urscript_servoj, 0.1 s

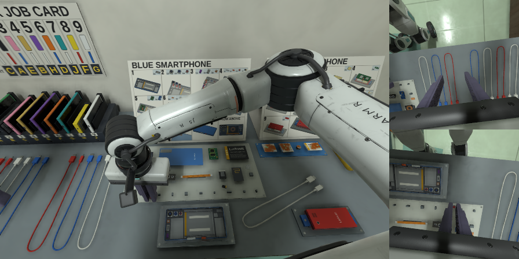R joints 89 5 -104 96 -93 76 -72, 374 47 39, 1 1 -100, 28 96 1, 9. L joints 118 73 -114 113 98 -89 26, 397 365 165, 0 0 -100, 20 98 0, 60. Torso joints 360. Base. Camera 147 -21 526, 66 -18 -73, -26 -97 0
servoj([1.5462, 0.0822, -1.8108, 1.6743, -1.6315, 1.3222, -1.2539]) # right
rq_move(237) # right
servoj([2.0605, 1.2801, -1.9969, 1.9684, 1.7161, -1.5610, 0.4590]) # left
rq_move(136) # left
set_torso([0.360])
set_base([0.000, 0.000, 0.0000])

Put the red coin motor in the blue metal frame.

servoj([1.5665, 0.2121, -1.8339, 1.8687, -1.6620, 1.3185, -1.2061]) # right
rq_move(239) # right
